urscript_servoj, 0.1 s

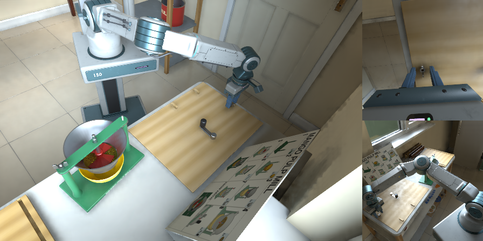R joints -11 73 67 79 112 -72 61, 492 434 29, 0 0 -100, 36 -93 0, 36. Torso joints 480. Base. Camera 1032 -101 724, -57 32 -76, 39 92 9
servoj([-0.1878, 1.2779, 1.1768, 1.3745, 1.9546, -1.2598, 1.0706])
rq_move(171)
set_torso([0.480])
set_base([0.000, 0.000, 0.0000])

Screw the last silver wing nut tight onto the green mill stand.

servoj([-0.1838, 1.2935, 1.1876, 1.3765, 1.9350, -1.2625, 1.0775])
set_base([0.000, 0.000, -0.0003])
